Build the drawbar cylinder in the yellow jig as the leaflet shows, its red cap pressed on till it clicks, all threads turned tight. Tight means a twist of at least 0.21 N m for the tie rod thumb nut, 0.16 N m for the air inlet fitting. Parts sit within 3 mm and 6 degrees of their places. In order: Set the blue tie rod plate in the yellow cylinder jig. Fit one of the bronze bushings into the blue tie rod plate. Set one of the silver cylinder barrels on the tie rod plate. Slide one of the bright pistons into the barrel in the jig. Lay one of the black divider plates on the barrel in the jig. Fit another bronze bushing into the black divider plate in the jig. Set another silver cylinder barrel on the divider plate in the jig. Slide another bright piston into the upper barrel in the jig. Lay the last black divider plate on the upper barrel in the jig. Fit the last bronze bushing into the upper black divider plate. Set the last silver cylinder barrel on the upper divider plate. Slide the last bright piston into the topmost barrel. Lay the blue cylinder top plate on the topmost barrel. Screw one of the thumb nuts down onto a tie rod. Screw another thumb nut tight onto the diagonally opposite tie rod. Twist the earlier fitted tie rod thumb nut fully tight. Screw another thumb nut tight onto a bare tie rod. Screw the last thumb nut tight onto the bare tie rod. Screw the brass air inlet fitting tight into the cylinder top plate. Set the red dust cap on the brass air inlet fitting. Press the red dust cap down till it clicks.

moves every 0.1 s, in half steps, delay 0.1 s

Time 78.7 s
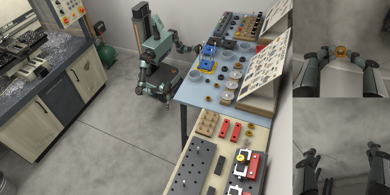C548 R505886568510599495562498578126t500425646i512574647m488574647e432860599 L601891702514598486413519546023t500521645i512480646m488481646e554871768

hold
hold
hold
R500496500
R500492500e500494500 L500492500e499494503
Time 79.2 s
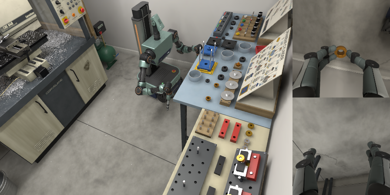C548 R505886568510599495562498578126t500425646i512574647m488574647e432860599 L601891702514598486413519546023t500521645i512480646m488481646e554871768

R498486501e500488500 L498484501e499486503
R498478501e500480500 L498478501e499478503
R498472501e501474502 L500472500e498474501
R500466500e501468502 L500466500e498466501
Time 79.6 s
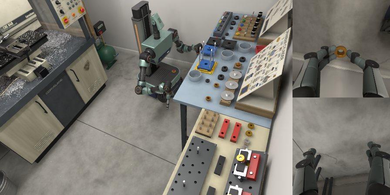C548 R505882568510599495562498578126t500425646i512574647m488574647e432855599 L601887702514598486413519546023t500521645i512480646m488481646e554867768

R500460500e501462502 L500460500e498460501
R500454500e502458499 L498454501e501456502
R498448501e501454497 L500448500e504456500
R498446501e501454495 L500446500e507454500
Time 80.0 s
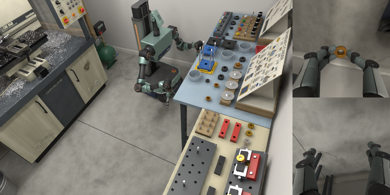C548 R505871568510599495562498578126t500425646i512574647m488574647e432846599 L601875702514598486413519546023t500521645i512480646m488481646e555858768

R500450500e501456497 L501450502e504456502
R500452500e502458499 L501452502e501456502
R498454501e501456502 L500454500e500456500
R499456503e501458502 L498456501e497458499
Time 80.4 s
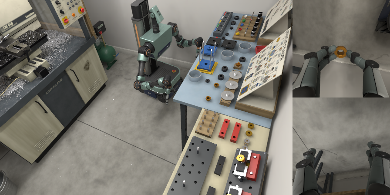C548 R505862568510599495562498578126t500425646i512574647m488574647e432836598 L602867702514598486413519546023t500521645i512480646m488481646e555848768

R499458503e501460502 L498458501e498458501
R500456500e502460499 L500456500e500458500
R500456500e500458500 L500456500e500458500
R498456501e500458500 L500456500e500458500
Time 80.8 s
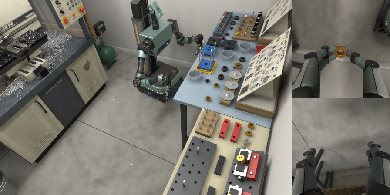C548 R506852568510599495562498578126t500425646i512574647m488574647e432827599 L601857702514598486413519546023t500521645i512480646m488481646e555839768

R498458501e501460502 L498458501e498458501
R498456501e502458499 L498456501e500458500
R500456500e502458499 L500456500e500458500
R500456500e501458502 L500456500e500458500
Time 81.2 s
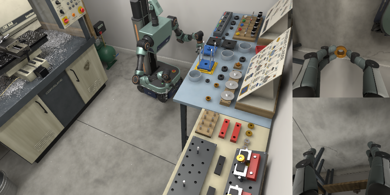C548 R505843568510599495562498578126t500425646i512574647m488574647e432818598 L601848702514598486413519546023t500521645i512480646m488481646e555830768

R500454500e503458501 L500454500e500456500
R498456501e501458502 L498456501e498456501
R498454501e500456500 L499454503e501456502
R498454501e500458500 L499454503e500456500
